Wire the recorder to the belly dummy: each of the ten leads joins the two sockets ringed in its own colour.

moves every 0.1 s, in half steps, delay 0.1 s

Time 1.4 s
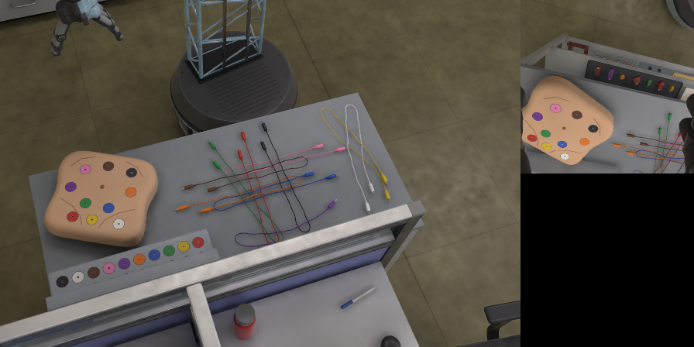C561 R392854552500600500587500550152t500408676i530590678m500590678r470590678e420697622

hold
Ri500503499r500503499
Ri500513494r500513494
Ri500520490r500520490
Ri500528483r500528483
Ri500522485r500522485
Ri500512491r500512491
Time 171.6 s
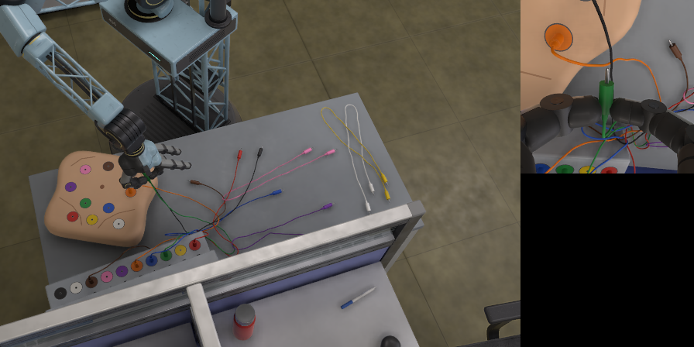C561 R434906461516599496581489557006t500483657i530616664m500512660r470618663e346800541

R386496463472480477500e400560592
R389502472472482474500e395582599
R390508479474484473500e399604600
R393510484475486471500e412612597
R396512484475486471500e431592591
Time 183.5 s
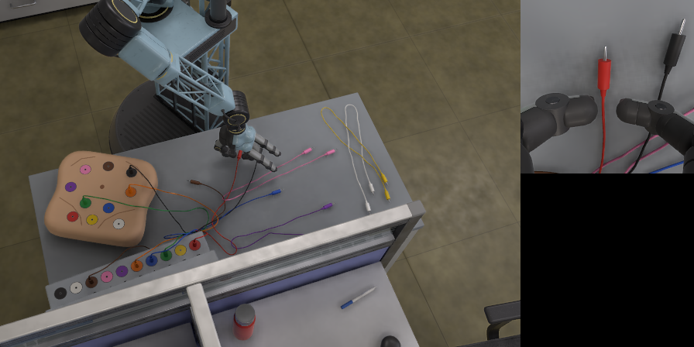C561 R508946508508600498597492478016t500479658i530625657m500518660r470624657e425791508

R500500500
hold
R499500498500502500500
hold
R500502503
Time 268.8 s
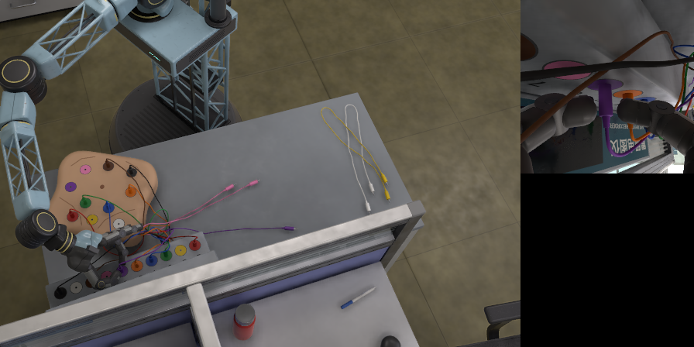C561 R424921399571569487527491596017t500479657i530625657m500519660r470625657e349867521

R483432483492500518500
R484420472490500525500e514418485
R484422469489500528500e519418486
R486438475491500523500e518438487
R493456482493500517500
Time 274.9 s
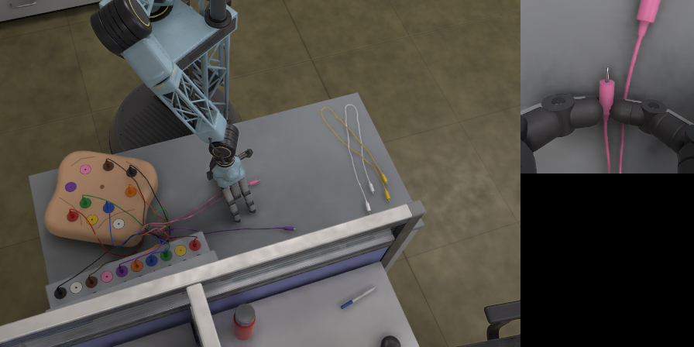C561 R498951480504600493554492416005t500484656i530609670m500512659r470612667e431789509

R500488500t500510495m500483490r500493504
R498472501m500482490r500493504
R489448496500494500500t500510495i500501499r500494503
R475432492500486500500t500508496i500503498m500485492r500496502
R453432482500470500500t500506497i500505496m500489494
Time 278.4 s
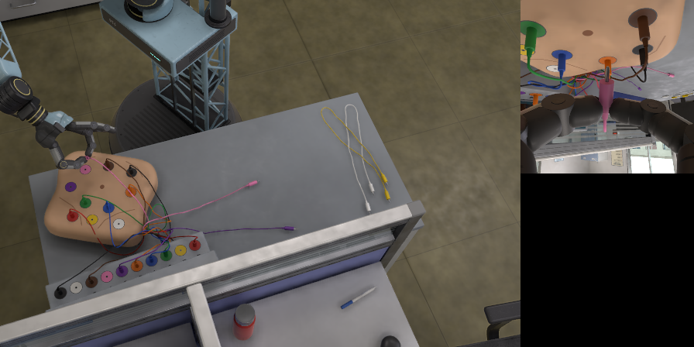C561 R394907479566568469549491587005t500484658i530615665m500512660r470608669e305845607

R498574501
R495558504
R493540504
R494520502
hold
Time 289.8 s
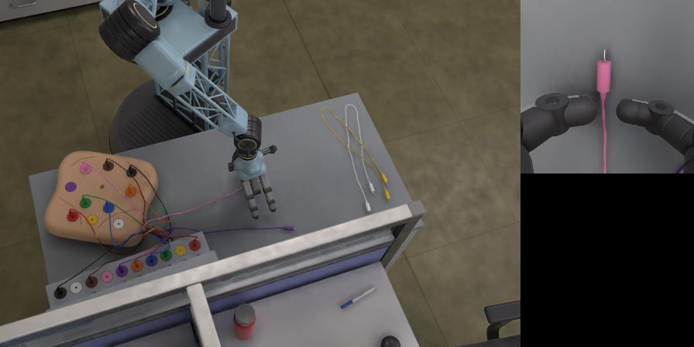C561 R516947483504600492542491410016t500479658i530624657m500518660r470624657e437793508

R511524506500502500500
R507522505
R504516502
R500510500
hold
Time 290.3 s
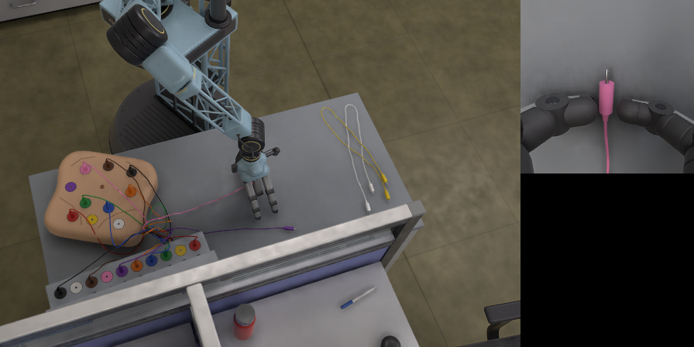C561 R518951484504600492541491409015t500479657i530624657m500518660r470624657e441795506

hold
Rt500502501m500497500
Rt500504501m500496500
Rm500496500
Rt500503501m500496500
R500502500t500498501m500499500
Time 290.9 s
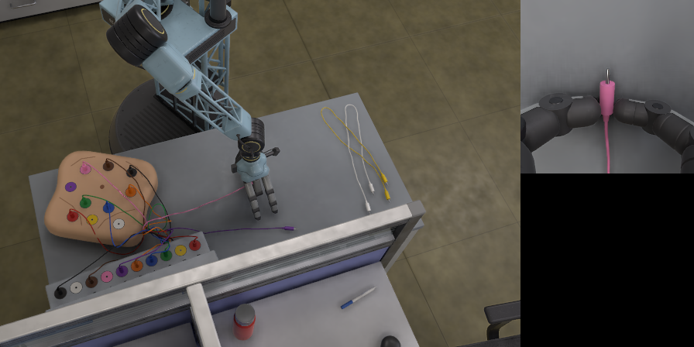C561 R518951484504600492541492409009t500483657i530624657m500515660r470624657e441795506

Rt500500499i500498502m500496498r500498502
Rt500503498i500494505m500491495r500494505
Rt500506497i500493506m500488493r500493506
Ri500492506r500492506
Rt500506499i500492506m500491496r500492506
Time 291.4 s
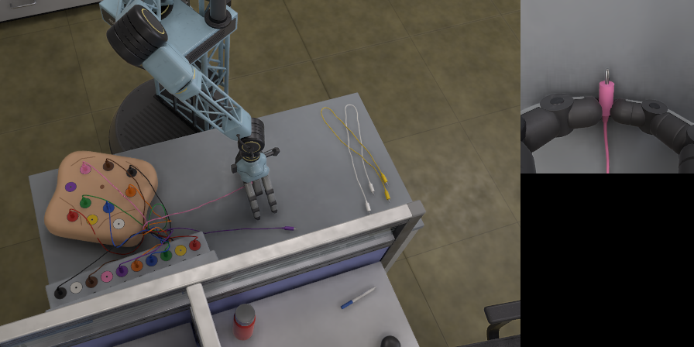C561 R518951484504600492541491409006t500483656i530619662m500512659r470619662e441795506

Rt500503500i500492506m500495498r500492506
Rt500501500i500492505m500498499r500492505
Ri500496503m500497499r500496503
R500494500i500501500r500501500
R500478500i500504498r500504497e490490504
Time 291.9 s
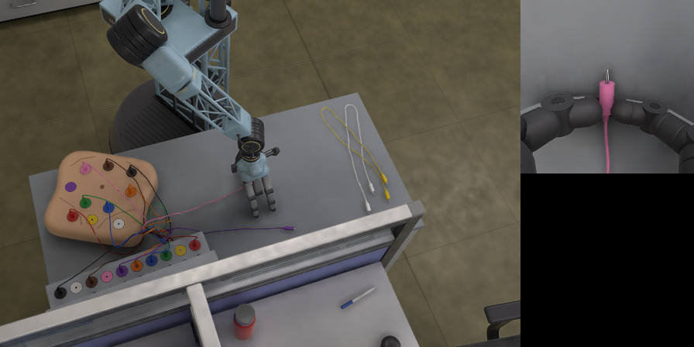C561 R518951484504600492541491409006t500484656i530609669m500513659r470609669e441795506

R493456495500498500500t500502500i500504497m500496498r500504497e475478511
R482438489500494500500i500504497e459468517
R463434476500482500500i500503498r500503498e438470517
R443444462500468500500e417482511
R422456449500458500500e397498507
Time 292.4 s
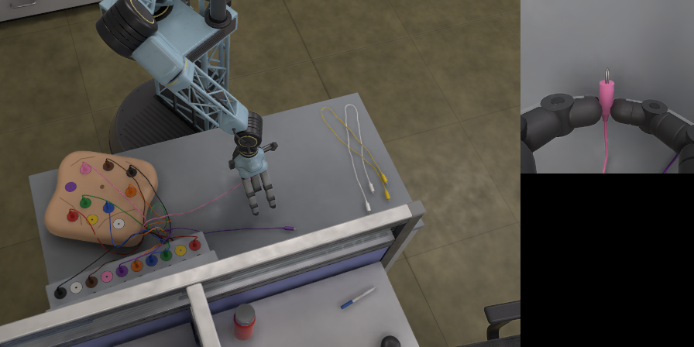C561 R513939481504600492549491413006t500483657i530616665m500513660r470614665e428788510

R409460441500452500500t500503499i500502498e385508507
R403458436501448502500e382514510
R401458435501446502500e384520513
R402458432500446500500i500499501e390524516
R400458433500446500500e397526518
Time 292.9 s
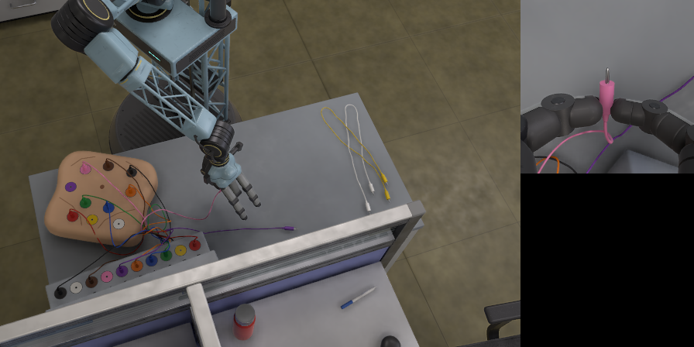C561 R490928465507600495581491443006t500484657i530617663m500513660r470615665e399792512

R400458433500446500500e405528519
R400458433500446500500i500500499e412530518
R397456430498444501500e421532518
R393456431493444501500i500500499e425528523
R392456430487442500500e427524529
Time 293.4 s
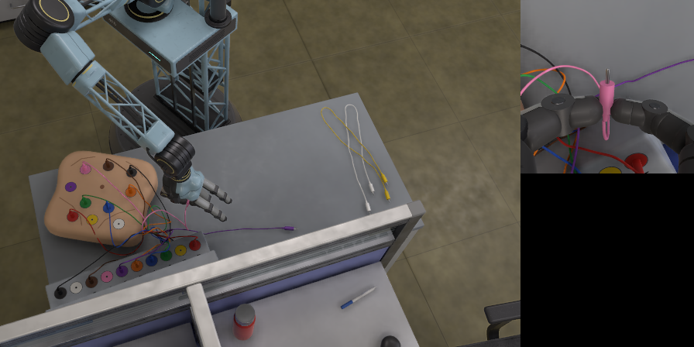C561 R464916447509600498599491488006t500484657i530616664m500513660r470615665e376800517

R392454427480442499500e424522537
R392456424475442495500e417530542
R400462420470444489500e410544543
R408468418467446483500e411562540
R421476418467448481500e417582532
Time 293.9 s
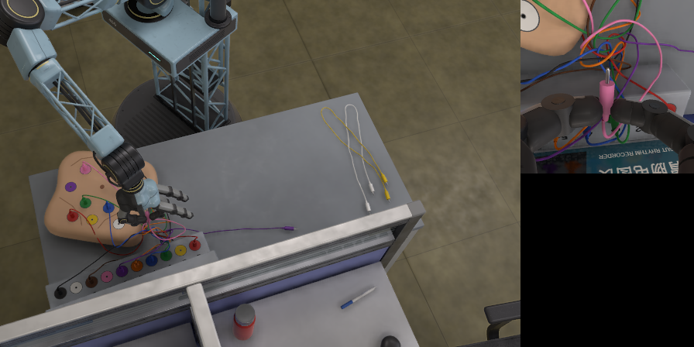C561 R438906428519597485591488539006t500484657i530615664m500513660r470615665e354810527

R432486416469452479500e431606518
R441490413472456477500e449620502
R451498413475458474500e470626489
R460502411478460474500e496622474
R468508414481462474500e522622458
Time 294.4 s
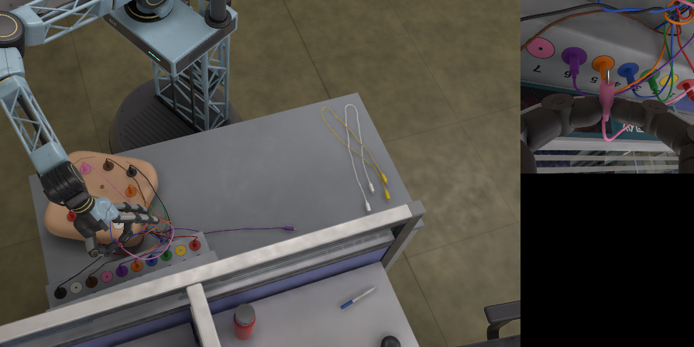C561 R423902406546586477564485575006t500484657i530615664m500513660r470615665e344839526

R477518427483464475500e538608452
R484528442486464475500
R496540464488466476500
R511556488490468477500
R515562505494474481500
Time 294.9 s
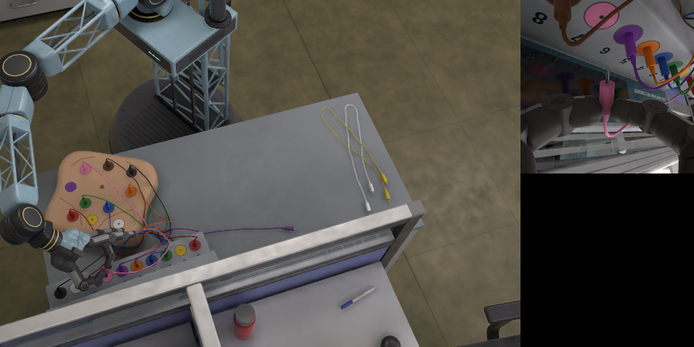C561 R418908391570570487533484593006t500484657i530615664m500513660r470615665e356863514

R508552509496486490500
R502534506497494497500
hold
hold
R500500500
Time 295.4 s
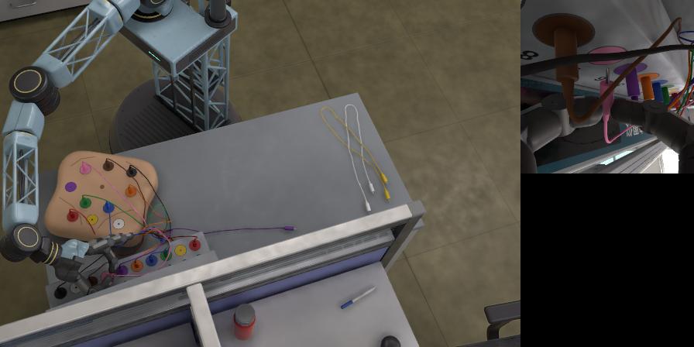C561 R420918393576565492523485596006t500484657i530615664m500513660r470615665e358869513

hold
hold
R503506500
R503514500
R500518500
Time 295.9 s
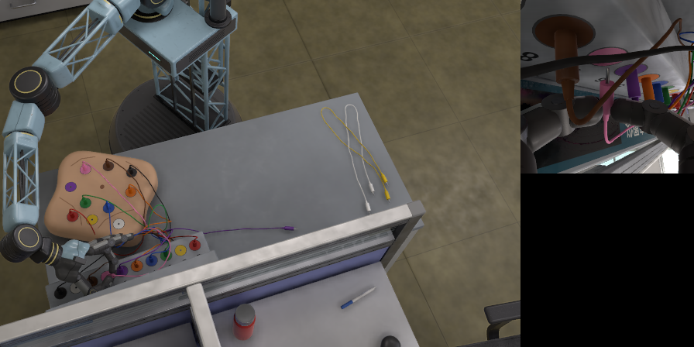C561 R420919393576565492523485596006t500484657i530615664m500513660r470615665e359869513

R494514502e500518503
Re498512504
hold
hold
hold
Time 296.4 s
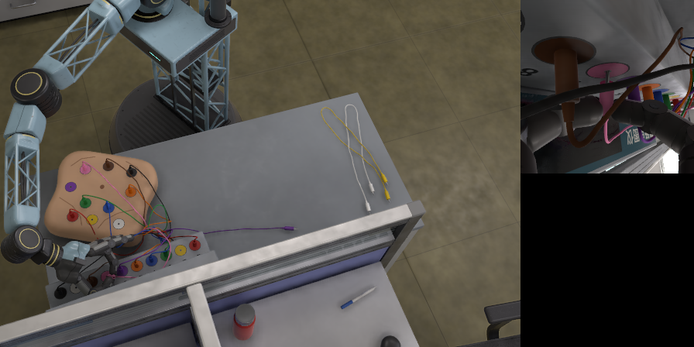C561 R420921393576565492523485596006t500484657i530615664m500513660r470615665e359871513

R494500502
R491498505498500501500t500503498i500499501m500496499
R487494506496500501500
R485494507496500501500i500499502r500499500
R482494507495500504500i500498502r500499501
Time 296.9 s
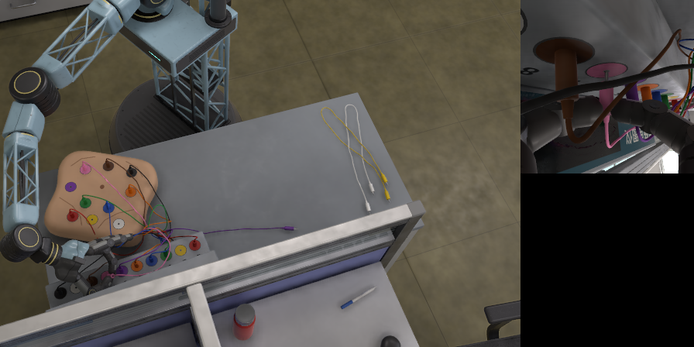C561 R418920394575565491523487596006t500484657i530615664m500513660r470615665e356871515

R481496509497500505500t500504498i500496503m500494498r500497502
R482496510497500505500i500498501m500494497r500495503
R485498507497500505500t500505498i500497502m500493497r500495503
Rt500506497i500495503m500492496r500494504
Ri500493504m500492496r500494504
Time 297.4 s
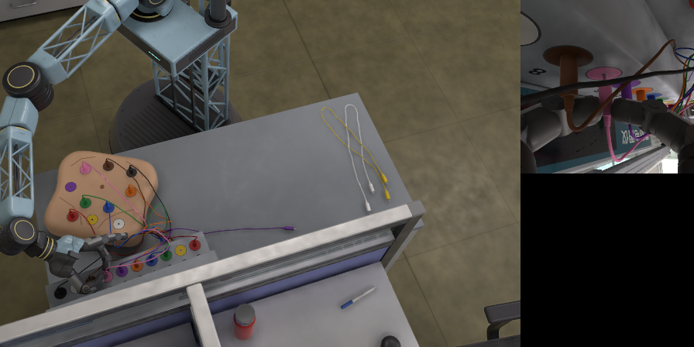C561 R414919395573568489524490597006t500484657i530612667m500513660r470610668e353869518

Rt500507496i500493504m500491496r500492504
Rt500508496i500493504r500494503
R498500501i500494503m500490495r500495502
R497504503500500503500t500509495i500499501m500489494r500501500
R494506502t500506496i500502499m500491495r500503499
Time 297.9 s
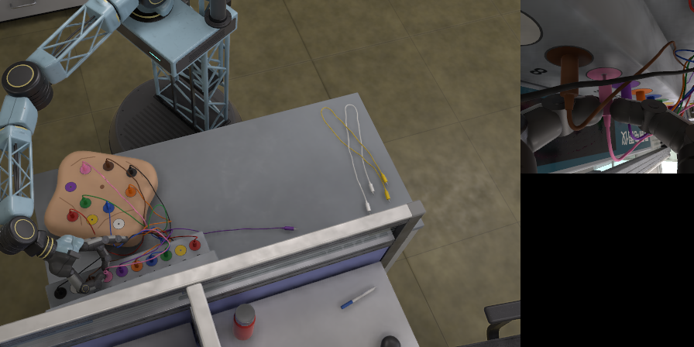C561 R414919395572568489523491597005t500484658i530601673m500512660r470600673e352869518

Rt500502499i500502499m500497499r500501499
Rt500499500m500501500r500499500
hold
Rt500498500
Rt500497500i500506497m500504500r500506497
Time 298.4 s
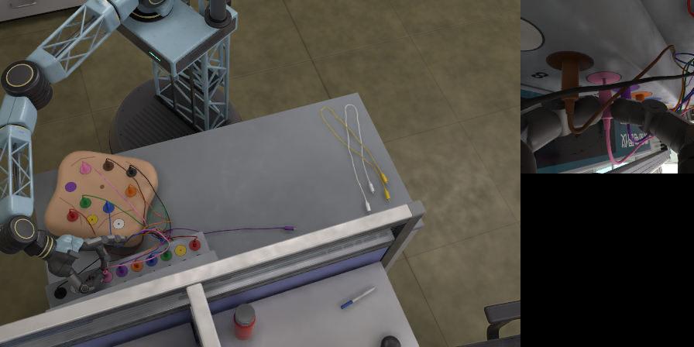C561 R413920395571569489524491597006t500483658i530603672m500513660r470601673e352869518

Ri500513491r500515491
Ri500516489r500518489
Ri500514490r500514490
Ri500509493r500509493
Ri500505496r500506495
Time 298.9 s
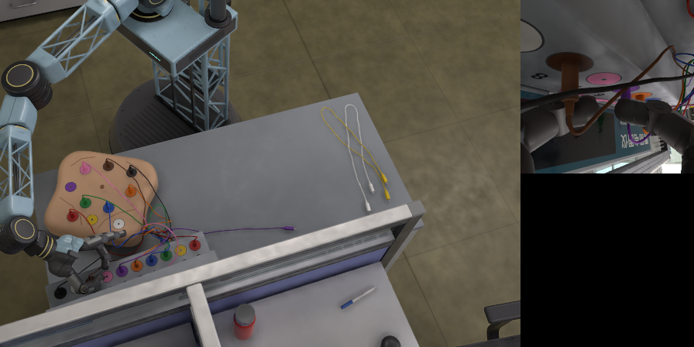C561 R413920395571569489524491597013t500481658i530619662m500517661r470618662e352869518

R507504499i500503497
R513508497t500502500m500498499r500502498
Rt500505500m500494499
R504502499
Rt500504500m500495500
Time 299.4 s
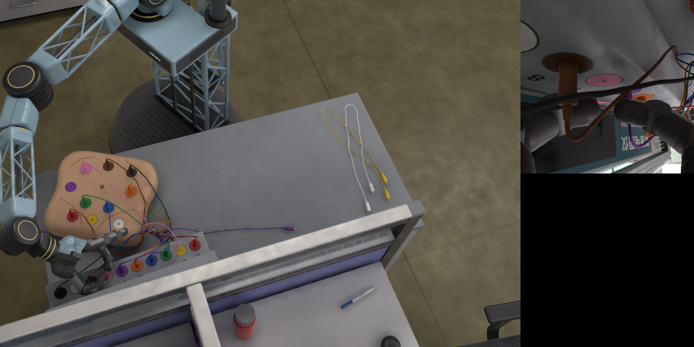C561 R415921395571569489523491597010t500482657i530621660m500515660r470623658e353869517

Rt500504500m500495500
Rm500495500
Rt500504500
R498504501t500504500m500498500
R497508500t500500499m500498499
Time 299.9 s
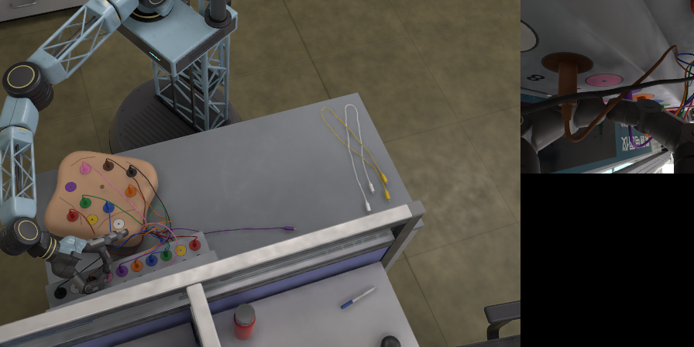C561 R415921395571569489524491597000t500487658i530620661m500508660r470622660e353869517

R497512500t500501499i500501499m500496498r500499500
R500514500i500499500r500498502
R501514502t500508495i500499501m500487492r500498502
R500512500t500514491i500498501m500477484r500498501
R500508500t500518488i500497502m500473479r500495503
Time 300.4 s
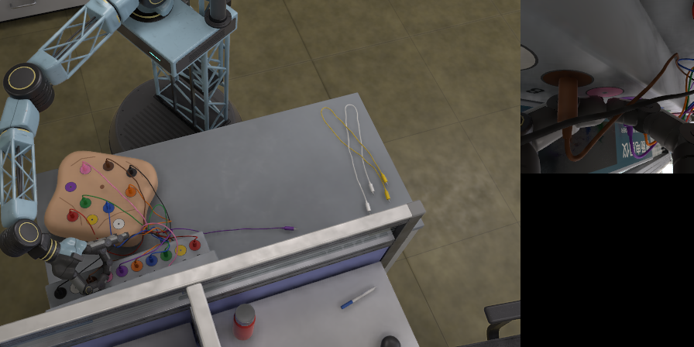C561 R415925395571569489524491597000t500488657i530617664m500506659r470618663e353871517

Rt500517489i500494504m500474480r500493505
Ri500492505r500492505
Ri500492505r500492505
Ri500492505r500492505
Rt500514491i500497502m500477483r500497502
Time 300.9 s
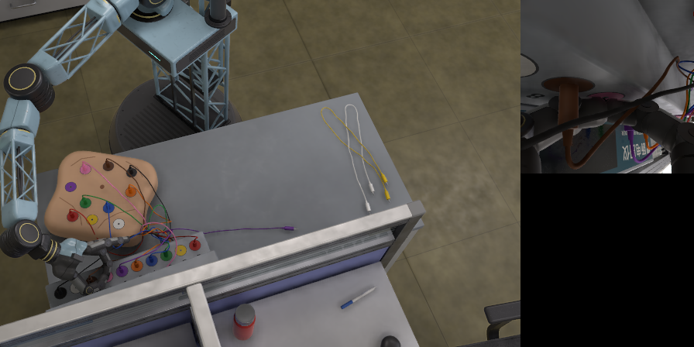C561 R415925395571569489524491597000t500490657i530608669m500506659r470607670e353871517

R498498501t500505496i500506496m500490492r500507496
Rt500494500i500516489m500507499r500516489
Rt500490502i500516489m500513502r500515489
Rt500491502i500512490m500512502r500511491
Rr500507494
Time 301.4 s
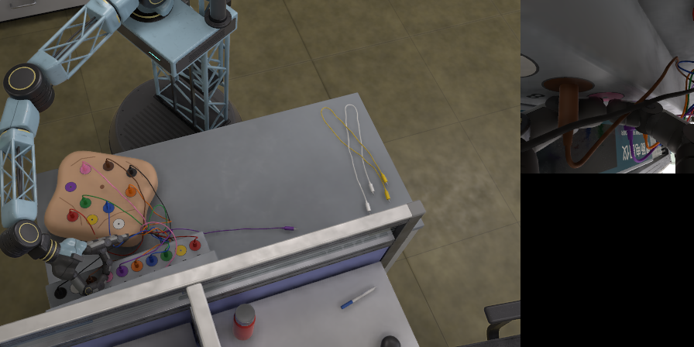C561 R415925395571569489524491597006t500484657i530621660m500514659r470619662e353871518

Rt500495501i500504496
Rt500496501i500503497m500501500
Rt500496501i500503497
R498494501
R491480502i500503497
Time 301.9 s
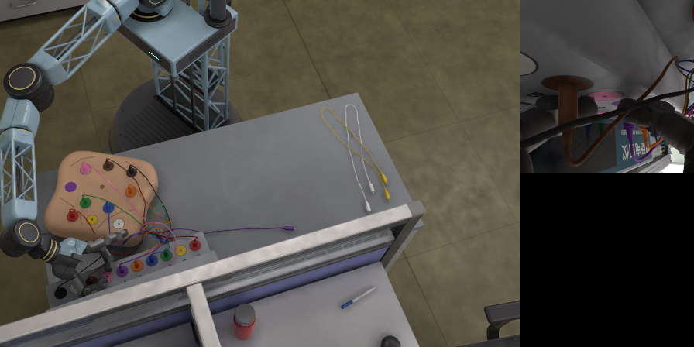C561 R415925395571569489524491597017t500479657i530620661m500519660r470625657e353871518

R485458497497500505500t500500501i500503497
R481434487493500514500t500501500i500503497e498452494
R485418476490498522500t500502500i500506494e508434488
R487412469488500526500
R488422471490500525500
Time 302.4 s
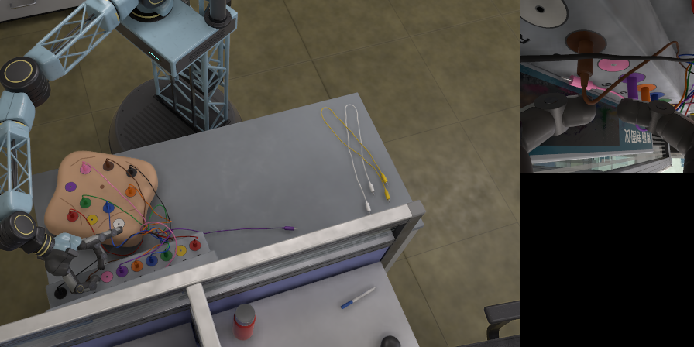C561 R411911392564576486523499597017t500478658i530618663m500519660r470625657e353857516

R490442479493500519500
R494466487495500512500
hold
hold
R500502500
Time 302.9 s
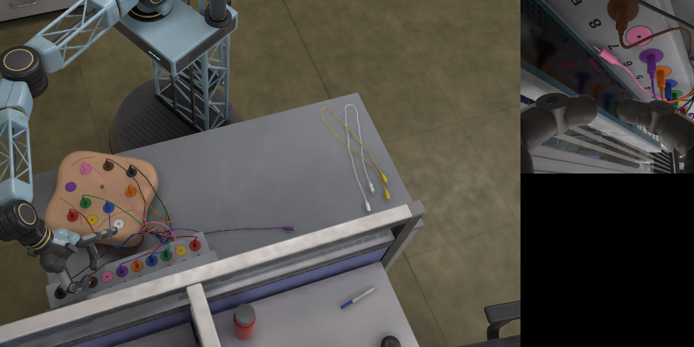C561 R409900388554582481523507597016t500479658i530619662m500519660r470625657e355849515

hold
hold
R500500506500508503500
R499500508500518506500
R500498516501528507500
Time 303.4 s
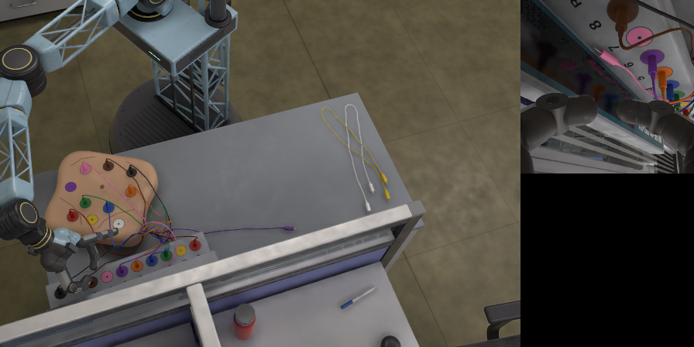C561 R409901388551583478529507595016t500479658i530619662m500519660r470625657e352847517

R500496518499534508500e459466541
R500498521501536510500e465460539
R501498523502538509500
R501498520502538509500
R501500520504538510500
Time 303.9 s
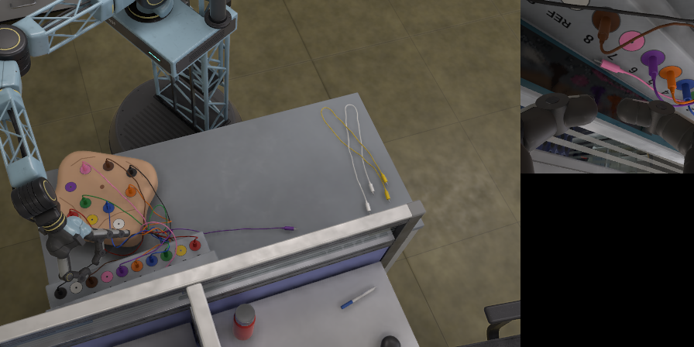C561 R409901393535587465557510581016t500479658i530619662m500519660r470625657e345836526

R501498520505536509500
R501498520505536509500e511436509
R499500520505538509500e517440504
R499498520506538510500e524440500
R501498520508538509500
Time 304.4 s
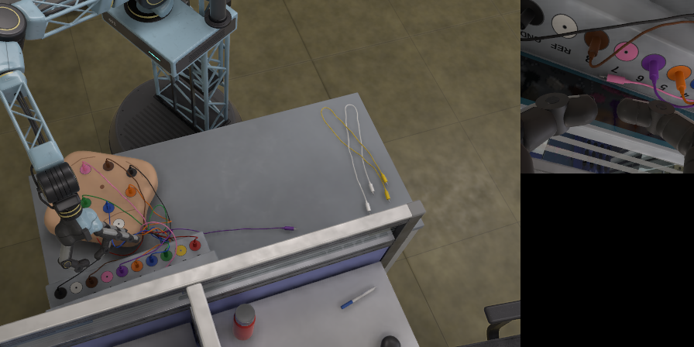C561 R408901398515590459580513559016t500479658i530619662m500519660r470625657e348819528

R503498519508538509500
R501500520508538506500
R501500520508538506500
R500498518509538508500e538466486
R500498518509538508500
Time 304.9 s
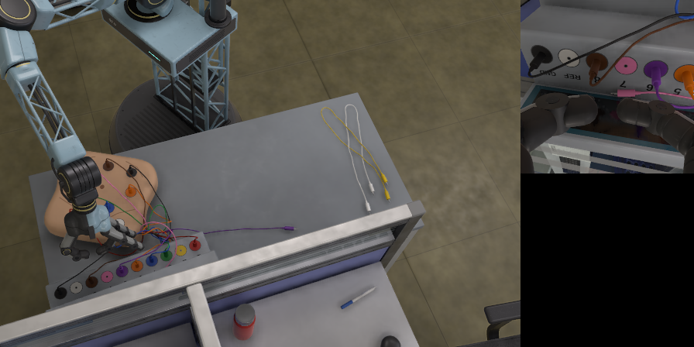C561 R408900402496593464594516530016t500479658i530619662m500519660r470625657e357807526

R501500520510538505500
R501498520510538505500
R501498520511538504500
R500500518511538504500
R500502518511538504500e534498478
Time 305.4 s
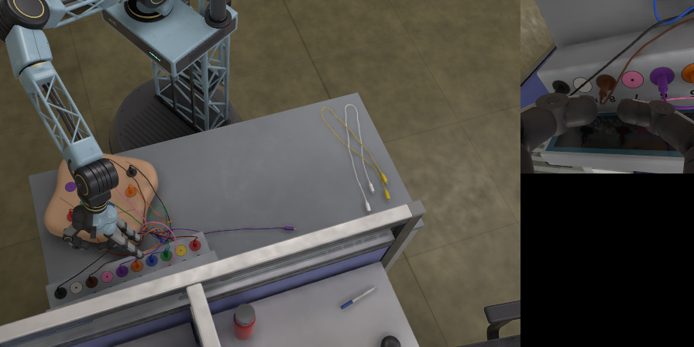C561 R407900408482595475598518498016t500479658i530619662m500519660r470625657e366801522

R502500517511536504500e531502478
R502502514513538502500e530508477
R500502513511538501500
R502504509510538499500
R502502506508538501500
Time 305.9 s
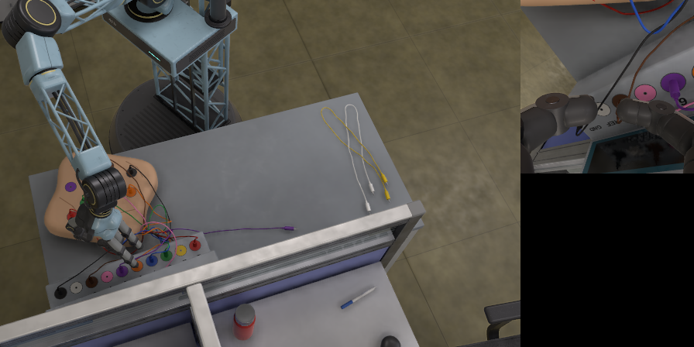C561 R407901411475596490593521471016t500479658i530619662m500519660r470625657e372802518

R500500503507538499500
R501500502507538499500
R500502503507538499500e520520480
R503502503507538499500
R500504503506540498500
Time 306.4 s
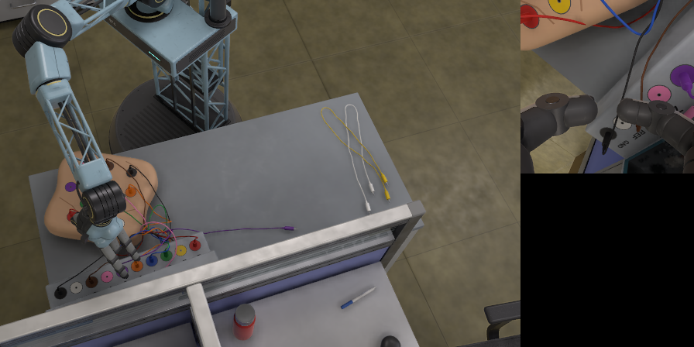C561 R408901413476597506577523440016t500479658i530619662m500519660r470625657e380806512

R500504500507540496500
R500504500507538496500
R500502500507538496500e511524485
R501502502505538496500
R501504502505538496500
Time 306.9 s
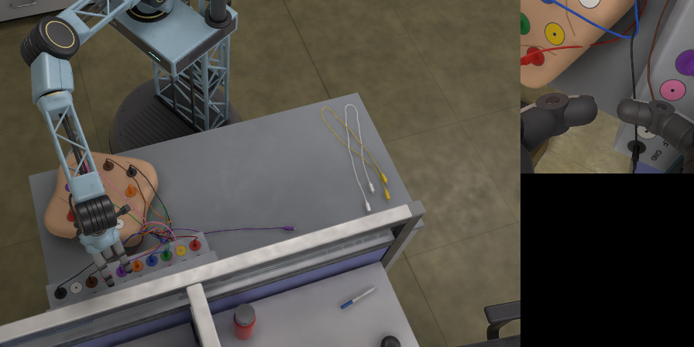C561 R408902413482597518555525420016t500479658i530619662m500519660r470625657e383810508

R500506500505536496500
R500512500505534496500
R503530497502522496500e496532490
R506546495
R505548493
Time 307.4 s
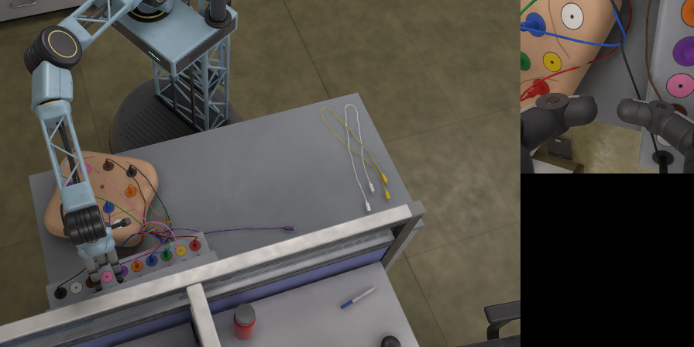C561 R409908413491597524533526409016t500479658i530619662m500519660r470625657e384818505

R502540493
R502522496
R500508500500500500500
hold
hold
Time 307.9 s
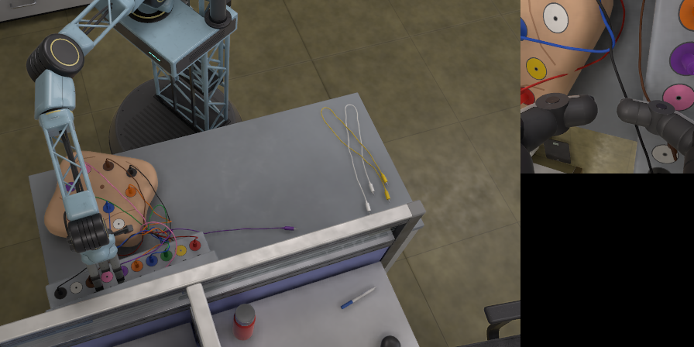C561 R409914412491597524533526409016t500479658i530619662m500519660r470625657e385821504

R515496503497510508500
R534494505494522518500
R545496506494526524500
R539504503496522522500
R523514502499514514500
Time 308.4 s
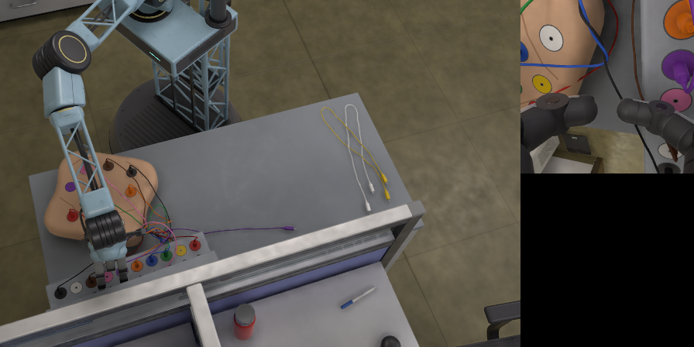C561 R416913413483596523517526405016t500479658i530619662m500519660r470625657e390817503

R510516499i500506494
R498516501i500508493
R497510503i500509492
R492504509i500509491e484500506
R488500513i500508492e478496508
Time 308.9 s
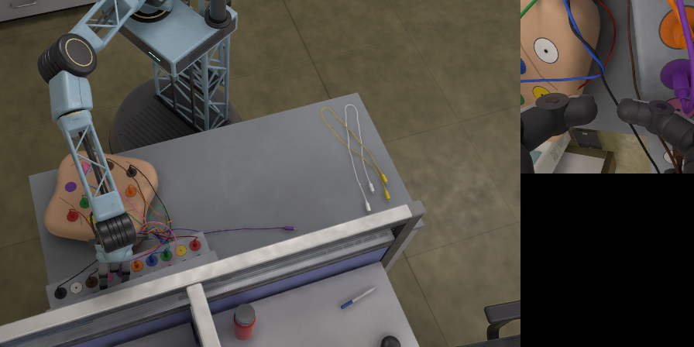C561 R417916414480595523512526404016t500479658i530621660m500519660r470625657e393818502

R482500516i500507492
R483500514i500507493
R486500512i500506494
R489500509i500504496
R492498507i500503498
